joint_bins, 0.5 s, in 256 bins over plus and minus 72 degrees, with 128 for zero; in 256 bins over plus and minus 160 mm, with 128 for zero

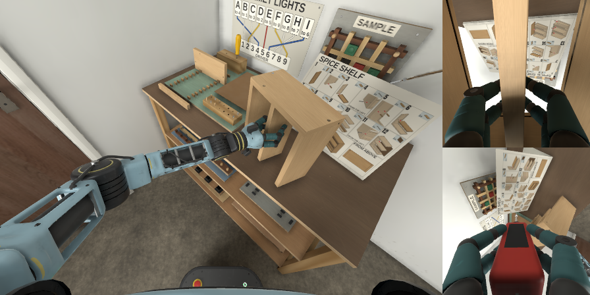R joints 149 95 -88 121 -83 103 57, 376 -402 488, 71 1 -71, -61 50 -61, 29, tips 19 -22 129, 19 23 130, -19 26 130, -19 -25 130. L joints 57 10 -85 70 33 14 -64, 549 -197 165, 38 -93 0, 93 38 0, 10, tips 19 12 129, 19 -14 130, -19 -14 130, -19 13 130. Torso joints 705. Base. Head 0 52. Camera 131 -4 598, 61 0 -79, 0 -100 0

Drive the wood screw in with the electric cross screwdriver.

128 128 128 128 128 128 128 33 128 128 128 128 128 128 128 128 128 128 128 128 126 126 127 123 126 132 127 0 128 128 128 128 128 128 128 128 128 128 128 128 128 128 128 128 128 128
